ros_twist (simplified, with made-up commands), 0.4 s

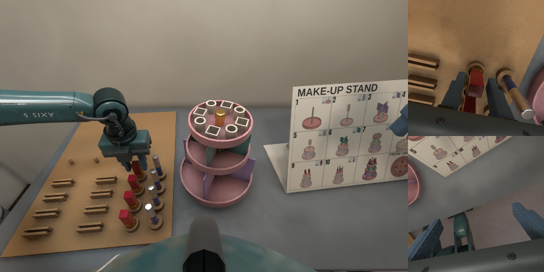R 302 -351 320, -1 -1 -100, -16 -99 1, 110. L 421 194 68, 0 1 -100, 9 -100 -1, 34. Base. Camera 111 0 498, 71 0 -70, 0 -100 0

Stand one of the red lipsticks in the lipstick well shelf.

right_twist: {linear: {x: 0.000, y: 0.000, z: 0.000}, angular: {x: 0.00, y: 0.00, z: 0.00}}
right_gripper: {position: 0.110}
left_twist: {linear: {x: -0.001, y: -0.001, z: -0.005}, angular: {x: 0.00, y: 0.00, z: 0.00}}
left_gripper: {position: 0.000}
cmd_vel: {linear: {x: 0.000, y: 0.000}, angular: {z: 0.000}}
